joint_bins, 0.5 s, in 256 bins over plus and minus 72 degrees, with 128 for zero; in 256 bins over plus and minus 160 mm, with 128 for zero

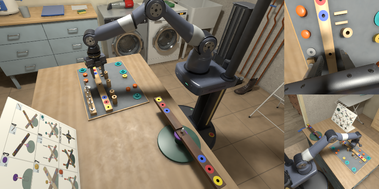R joints 10 63 45 0 73 67, 673 -110 85, 0 0 -100, -98 -21 0, 48. Torso joints 533. Base. Camera 705 700 636, -27 -69 -67, -94 34 2

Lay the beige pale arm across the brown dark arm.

130 135 123 128 126 139 111 128 128 128 128
